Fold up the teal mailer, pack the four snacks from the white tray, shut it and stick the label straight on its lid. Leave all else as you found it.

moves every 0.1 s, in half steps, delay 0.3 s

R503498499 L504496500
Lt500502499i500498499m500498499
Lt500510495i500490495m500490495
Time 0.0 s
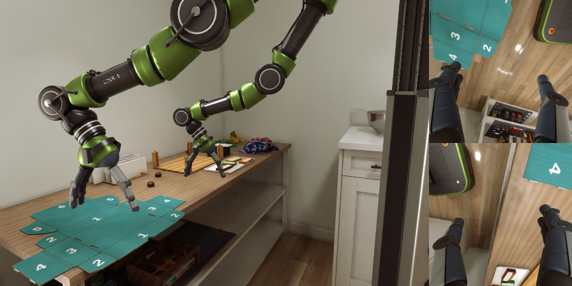C511 R488574502500600500403500525126t500425646i512574647m488574647e550487489 L436556391500600500597500475126t500575645i512426647m488426647e497463383

L507496499t500520488i500480489m500480489
Lt500524484i500476485m500476485
Lt500519486i500480486m500480486
hold
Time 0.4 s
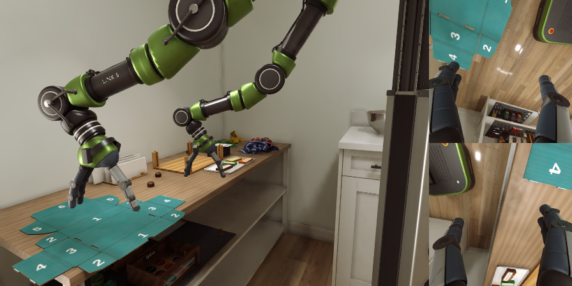C511 R488574501500600500403500525126t500425646i512574647m488574647e550487489 L436556391500600500597500475126t500584641i512417642m488417642e496462383

hold
hold
hold
Rt500498499i500503499m500503499
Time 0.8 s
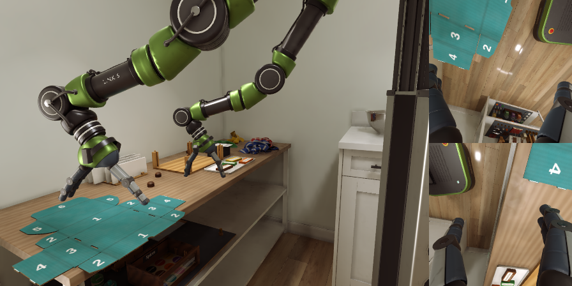C511 R488574501500600500403500525126t500425646i512574647m488574647e550487489 L436556391500600500597500475126t500603627i512398629m488398629e497463383

Rt500490495i500510495m500510495
Rt500480488i500520488m500520488
Rt500476483i500524484m500524484
Rt500481486i500520486m500520486
Rt500489491
hold
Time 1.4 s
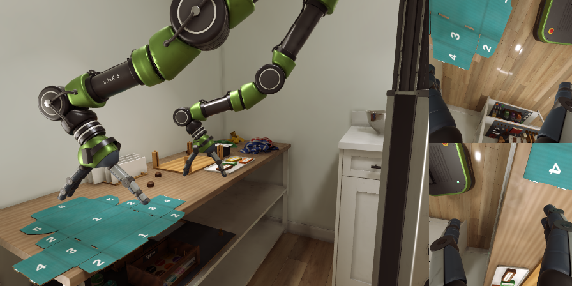C511 R488574501500600500403500525126t500412638i512586640m488586640e550487489 L436556391500600500597500475126t500603627i512398629m488398629e497463383

hold
R503500499498496504500t500501500i500499500m500499500 L504500500503502503500t500499500i500501500m500501500
R501508483490480520500t500510507i500490506m500490506 L496516500516516513500t500490506i500511506m500511506
R501514466481460540500t500513509i500487508m500487508 L488536502533532525500t500487508i500513508m500513508
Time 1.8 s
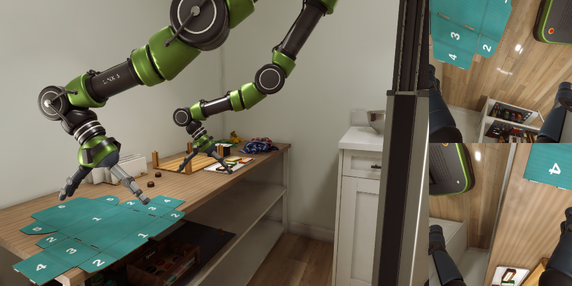C511 R488574501500600500403500525126t500397627i512602629m488602629e550487489 L436556391500600500597500475126t500603627i512398629m488398629e497463383

R506510450476444553500t500513509i500487508m500487508 L487544499544546536500t500488509i500513509m500513509
R516498446476436557500t500511508i500488508m500488508 L497538497544554540500t500488509i500512508m500512508
R544476447480432548500t500512508i500488508m500488508 L532516490535558534500t500489508i500513509m500513509
R574456448486430540500t500512507i500489507m500489507 L572494484526560526500t500487508i500513508m500513508
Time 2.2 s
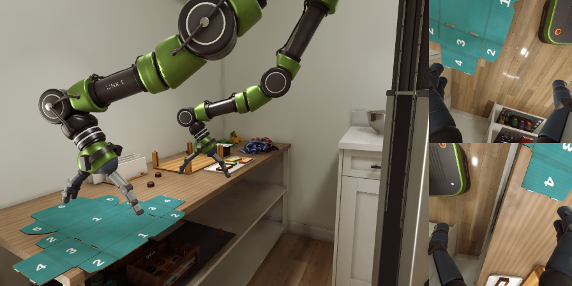C511 R488576496481597488402481504126t500411636i512589637m488589637e560492486 L433562392489598519590518460126t500590636i512411637m488411637e503471380

R595442449489430532500t500512506i500489506m500489506 L604478480520560519500t500486506i500513506m500513506
R607436447490430528500t500511504i500489504m500489504 L620472479517562516500t500487503i500513503m500513503
R609434446493428527500t500510502i500489502m500489502 L623470476515562515500t500489501i500512501m500512501
R609434446493428527500t500513501i500488501m500488501 L622472477515562515500t500488500i500512500m500512500
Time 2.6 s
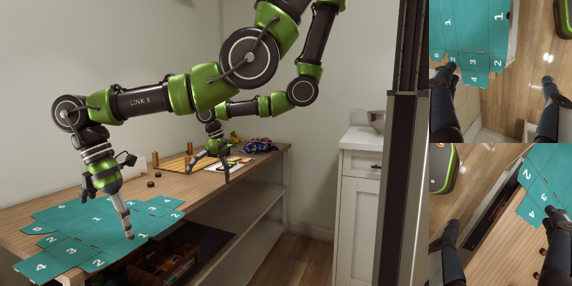C511 R496571488468590471412460474126t500423644i512577645m488577645e582499482 L442562390484592537571536440126t500577644i512424645m488424645e523487374

R609434446493426527500t500511500i500488500m500488500 L620472477516562513500t500488500i500511500m500511500
R607434447491426527500t500510500i500489500m500489500 L620472477516564513500t500488500i500512500m500512500
R607434447491426527500t500510499i500489499m500489499 L620472477516564513500t500488500i500512500m500512500
R604436448491430527500t500510500i500489500m500489500 L620472479516564513500t500488500i500512500m500512500
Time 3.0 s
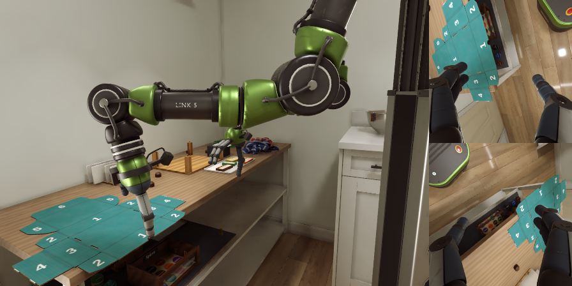C511 R514560478469584455437447444108t500438646i512562647m488562647e604500477 L462557386491586549544548424105t500562646i512440647m488440647e545497372

R579452462493448521500t500510499i500488500m500488500 L620472479516564513500t500488500i500512500m500512500
Rt500511500i500488500m500488500 L620472479515564515500t500488500i500512500m500512500
R516490492t500511500i500488500m500488500 L620472479515564515500t500488500i500512500m500512500
Rt500512500i500488500m500488500 L615474479516560513500t500488500i500512500m500512500
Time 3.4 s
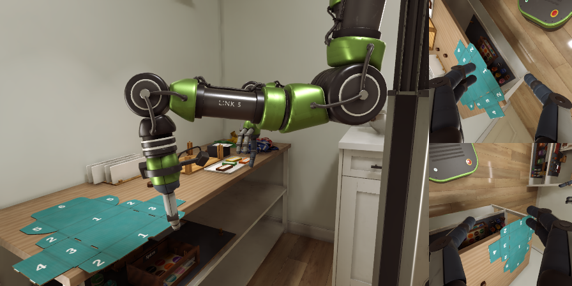C511 R530549470478578441471437428083t500449646i512549647m488549647e622497474 L481553382505581558511557419077t500547646i512454647m488454647e563500371

Rt500512500i500488500m500488500 L584480485511544509500t500492500i500507500m500507500
Rt500512500i500490500m500490500 L549488492507526505500t500494499i500505499m500505499
Rt500506499i500495499m500495499 Lt500498500i500502500m500502500
Rt500502500i500498500m500498500 Lt500495499i500504499m500504499
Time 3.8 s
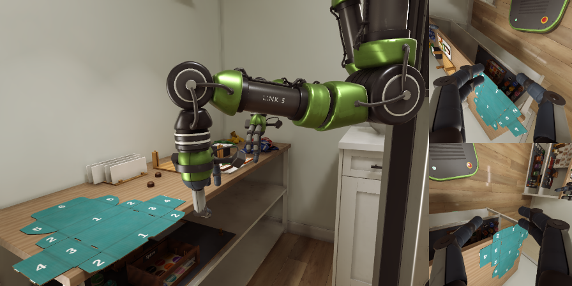C511 R532548469479577439476436427051t500465646i512533647m488533647e624497473 L501548379519577561478564426049t500533646i512467647m488467647e578500373

Rt500506498i500496499m500496499 Lt500487497i500510498m500510498
Rt500513497i500490498m500490498 Lt500499500i500501500m500501500
Rt500503500i500498500m500498500 Lt500492498i500507499m500507499 B502501499
Rt500497501i500502501m500501501 Lt500505502i500498502m500498502 B508504496
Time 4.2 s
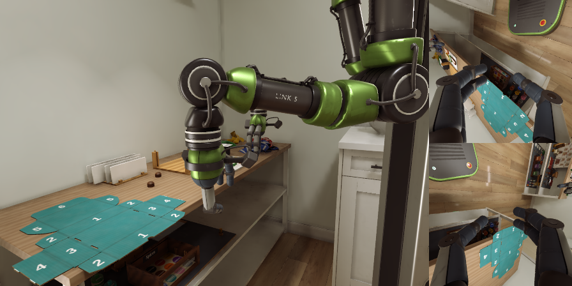C511 R532548469479577439475436427039t500472645i512528646m488528646e624497473 L502548379521577561475564427034t500524644i512474645m488474645e580500373

Li500499501m500499501 B518510492
Rt500496501i500502501 Li500497501m500497501 B529515487
Rm500501500 B539520482
Rm500501500 B547524479
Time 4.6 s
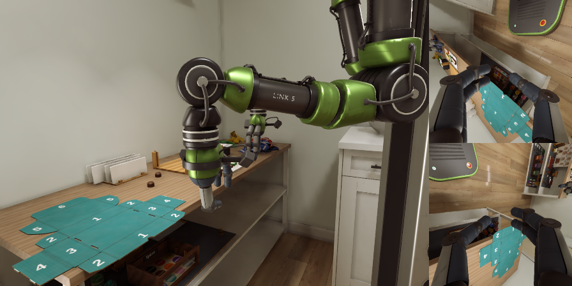C511 R529548469478576439475435428038t500472645i512528646m488527646e621497472 L498547379521577560474564428037t500527645i512473647m488473647e575500372

B553527476
B558529474
B560530472
B561531471
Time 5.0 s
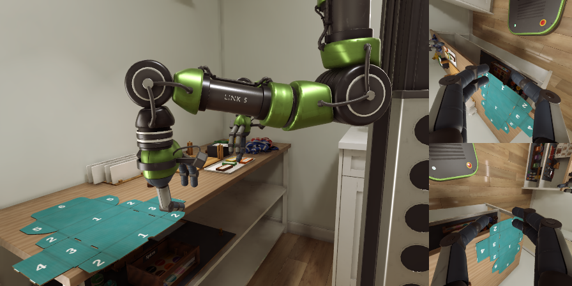C511 R512548468475577441470436429040t500471646i512528647m488528647e604497467 L475548381525577559470564429039t500529646i512472647m488472647e552500370

B561531471
B559529473
B554527476
B547524478
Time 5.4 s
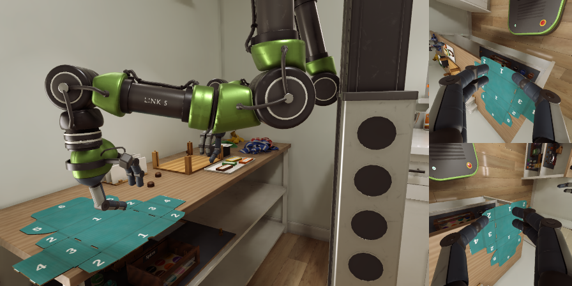C511 R485548470470577444464436432040t500471646i512528647m488528647e580497461 L441548386530577557464564432039t500529646i512472647m488472647e520500368

B539521481
B530516486
L509496499 B520511491
B510505495
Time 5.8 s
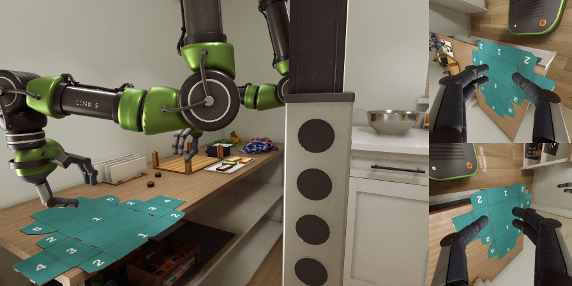C511 R467548473466577445460436435040t500471646i512528647m488528647e560497457 L418548392534576555460564435039t500529646i512472647m488472647e495500369

hold
hold
hold
hold
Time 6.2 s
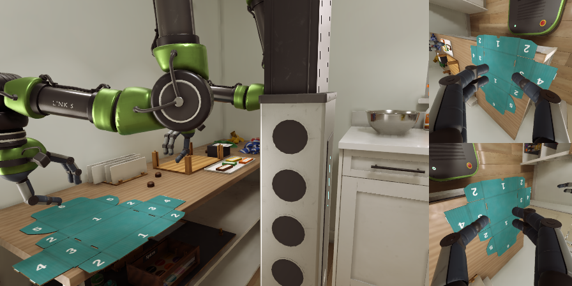C511 R464548474466577446459436435040t500471646i512528647m488528647e555496457 L414548393535576554459564435039t500529646i512472647m488472647e488500370

hold
hold
hold
hold
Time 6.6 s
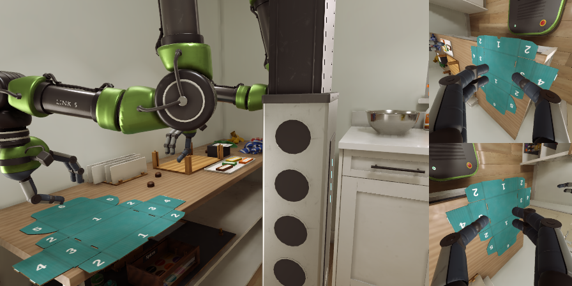C511 R464548474465577446459436435040t500471646i512528647m488528647e555497457 L414548393534577554459564435039t500529646i512472647m488472647e488500370

hold
R503540497 L506540500
R500582494 L506582500
R499618491 L508618501
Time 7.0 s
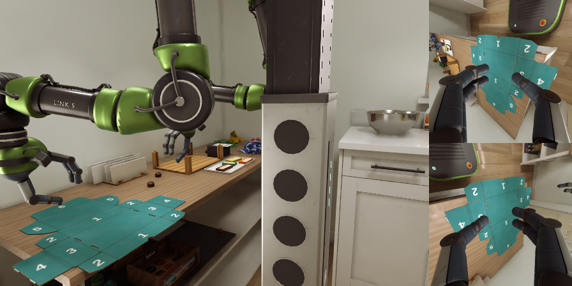C511 R464548474465577446459436435040t500471646i512528647m488528647e555497457 L414548393534577554459564435039t500529646i512472647m488472647e488500370

R499628491 L507628503
R499630491 L507630503
R501628492500500500500 L509628504499498502500
R501620492 L510620502
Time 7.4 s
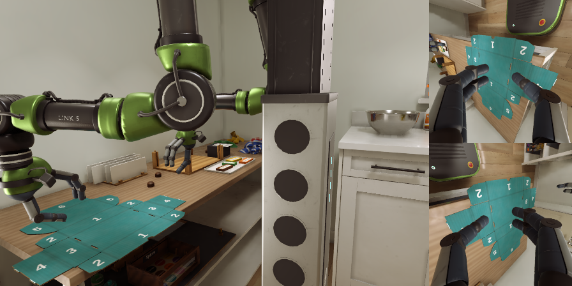C511 R464566472466576445459436435040t500471646i512528647m488528647e554497458 L415566394535576554459565435039t500529646i512472647m488472647e488500370

R500608494 L510610502
R500584494 L507586503
R500560496 L506562502
R500534496502500501500 L504534502
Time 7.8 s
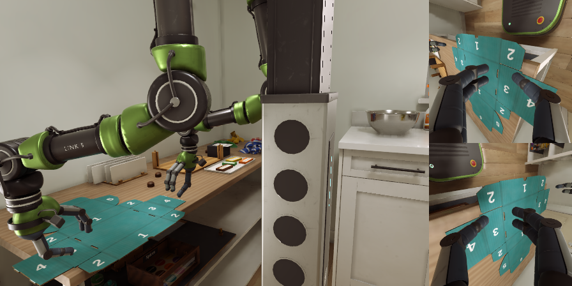C511 R464584471466576445459435436040t500471646i512528647m488528647e550498460 L416584394534576555460565435039t500529646i512472647m488472647e485500370

hold
Lt500502500
Rt500497501
Rt500496501 Lt500504501
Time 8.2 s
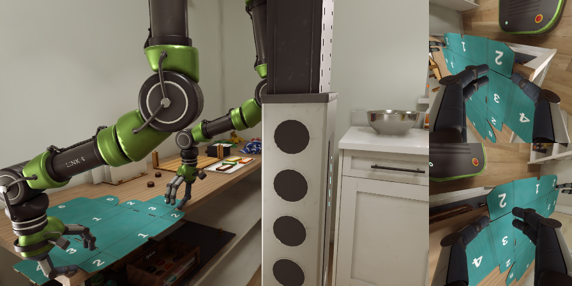C511 R463592471466577446460436435037t500474645i512528647m488528647e547499461 L416592394534577554459564435037t500526645i512472647m488472647e482500370

Rt500495501 Lt500505501
R500500496 L506500507
R495500487t500494501 L511498515t500506501
R491498481t500493502 L515498521t500506502
R488498478 L518498525t500506502
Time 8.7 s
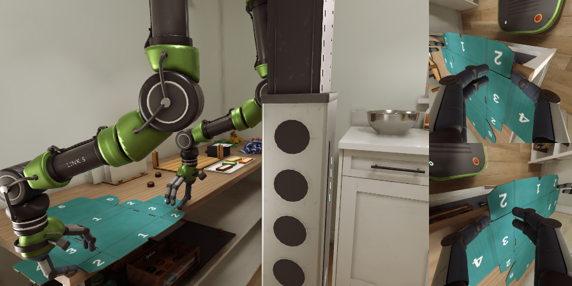C511 R463592471466577446459436435037t500474645i512528647m488528647e547499461 L416592395534577554459564435037t500526645i512472647m488472647e482500370

R491494481 L516492520
R494486484t500494501 L514486514t500505501
R495480487 L511480511
R495472487t500500501 L511472511t500499500
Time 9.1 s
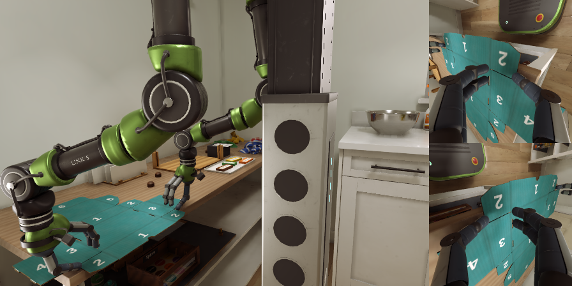C511 R462591469466577446459436434041t500469646i512528647m488528647e547499462 L418591397533578554459563434042t500531646i512472647m488472647e484500370

R495464487t500503500 L508464512t500495500
R493458486t500507500 L512460514t500493500
R491458481t500510499 L516460518t500490499
R486460477t500513499 L520462524t500488499
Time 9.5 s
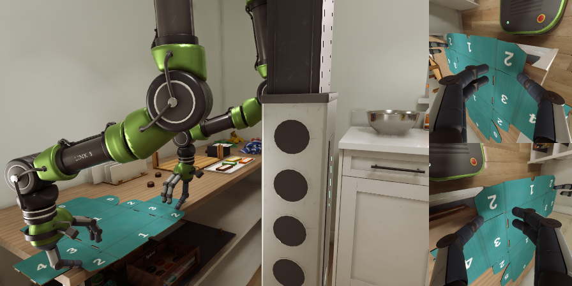C511 R461587467466577446459436435050t500461647i512528647m488528647e549499462 L419587399533577554459563434049t500538647i512472647m488472647e487500369

R482464471t500515498 L523466529t500485498
R480470466t500517498 L525472532t500484498
R478476460t500518497 L528478538t500483498
R473484456t500517497 L531486541t500486498
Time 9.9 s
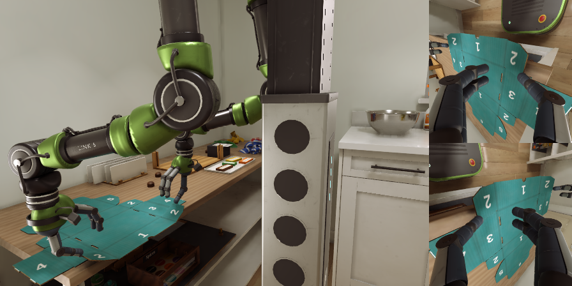C511 R460580464467578447459438434049t500462646i512528647m488528647e550498463 L420579402532579553458562433047t500536646i512472647m488472647e490500368

R472490453t500510499 L531492541
R475492457t500501501 L529494538t500502501
R485488474t500495503 L519490523t500506502
R502480501t500491503 L503480497t500509503
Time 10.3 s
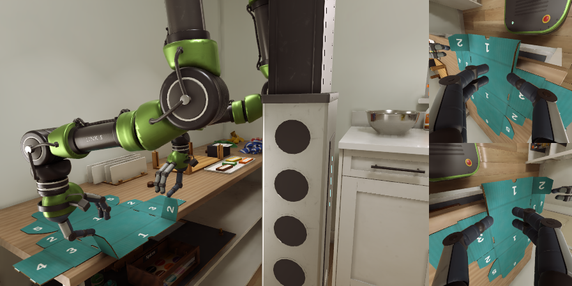C511 R456577459466578447459437434027t500483642i512528647m488528647e550499465 L424576407533578554459563434028t500517642i512472647m488472647e493499366

R525488532t500490503 L485488463t500510503
R547514559t500490502 L471514434t500510502
R557552567t500494501 L466552421t500505501
R556588563t500497500 L470588420
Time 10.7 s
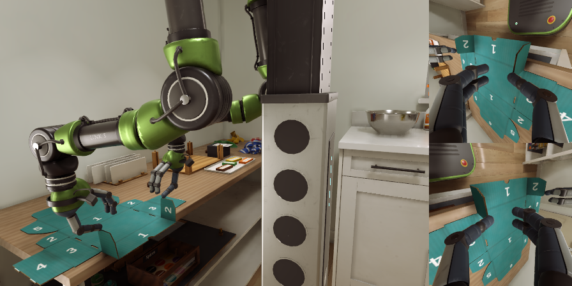C511 R455574458466577446459436435034t500477645i512528647m488528647e550499465 L425574408534577554459564435035t500524645i512472647m488472647e494499366

R543590546 L480590440
R528562527 L489562463
hold
hold
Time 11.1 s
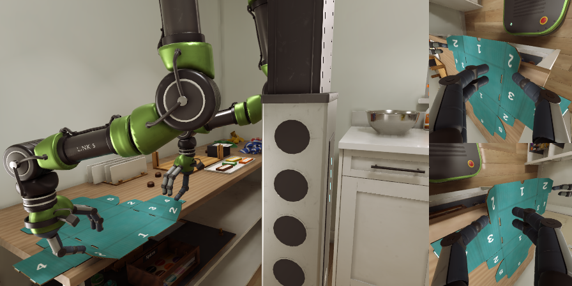C511 R464585468466576445460435436040t500471646i512528647m488528647e551498461 L419585396534576555460565435040t500529646i512472647m488472647e487500369

hold
hold
hold
hold
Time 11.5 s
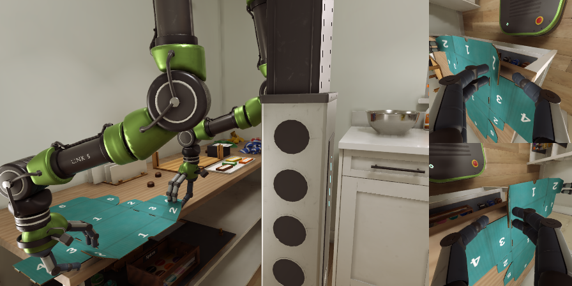C511 R465589469466576445459436435040t500471646i512528647m488528647e550498460 L419589394534577555460564435040t500529646i512472647m488472647e486500370

R489490480 L513490521
R479480463 L524480541
R473468452 L530470552
R473462452 L531464550
